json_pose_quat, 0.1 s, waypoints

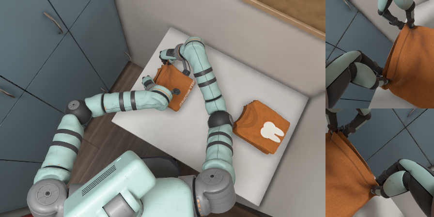R 587 -137 82, 2 2 -100, 39 92 3, 1, tips 13 29 105, 17 43 106, 4 43 106. L 478 -58 82, 2 3 -100, -89 -45 -3, 0, tips 12 -31 105, 18 -43 106, 3 -37 104. Base. Camera 131 -90 1146, 23 -2 -97, -7 -100 0
{"right": {"position": [0.587, -0.137, 0.082], "rotation": [0.006, 0.199, 0.980, 0.014], "gripper": 0.001, "thumb": [0.013, 0.029, 0.105], "index": [0.017, 0.043, 0.106], "middle": [0.004, 0.043, 0.106]}, "left": {"position": [0.478, -0.058, 0.082], "rotation": [0.018, -0.852, 0.524, -0.002], "gripper": 0.000, "thumb": [0.012, -0.031, 0.105], "index": [0.018, -0.043, 0.106], "middle": [0.003, -0.037, 0.104]}, "base": [0.000, 0.000, 0.000]}

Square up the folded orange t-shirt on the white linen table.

{"right": {"position": [0.579, -0.148, 0.070], "rotation": [0.004, 0.201, 0.980, 0.006], "gripper": 0.000, "thumb": [0.015, 0.053, 0.096], "index": [0.016, 0.027, 0.099], "middle": [0.004, 0.036, 0.102]}, "left": {"position": [0.471, -0.068, 0.069], "rotation": [0.020, -0.852, 0.523, -0.002], "thumb": [0.015, -0.052, 0.096], "index": [0.016, -0.028, 0.098], "middle": [0.004, -0.034, 0.102]}}
